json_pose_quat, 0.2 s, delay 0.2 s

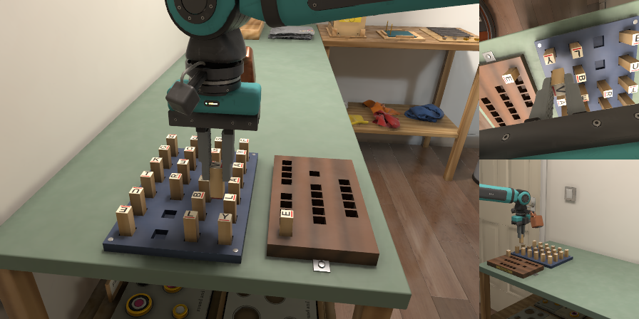R 683 434 108, 0 1 -100, 65 76 0, 17. Camera 299 656 371, 72 -49 -49, -56 -83 1
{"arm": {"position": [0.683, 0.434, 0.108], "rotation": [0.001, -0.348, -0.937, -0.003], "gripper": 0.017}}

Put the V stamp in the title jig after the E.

{"arm": {"position": [0.636, 0.348, 0.104], "rotation": [0.000, -0.348, -0.937, 0.000], "gripper": 0.000}}
